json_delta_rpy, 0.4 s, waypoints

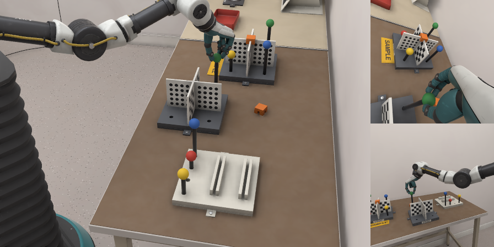R 699 -353 192, -1 0 -100, 100 -1 -1, 21, tips 15 27 124, 24 62 125, 6 63 125, -9 36 61, -21 40 52. Base. Camera -172 -1318 901, 48 63 -60, 78 -62 -3

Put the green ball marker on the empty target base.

{"arm": {"position": {"x": -0.6, "y": 1.2, "z": -7.2}, "rotation": {"roll": -0.1, "pitch": -0.1, "yaw": 0.5}, "grip": 0.06, "thumb": {"thumb_x": 2.9, "thumb_y": 24.8, "thumb_z": -8.1}, "index": {"index_x": -2.2, "index_y": -13.1, "index_z": -4.6}, "middle": {"middle_x": -0.6, "middle_y": -12.4, "middle_z": -5.1}, "ring": {"ring_x": -0.1, "ring_y": 0.0, "ring_z": 0.1}, "little": {"little_x": 0.4, "little_y": -0.1, "little_z": 0.7}}}
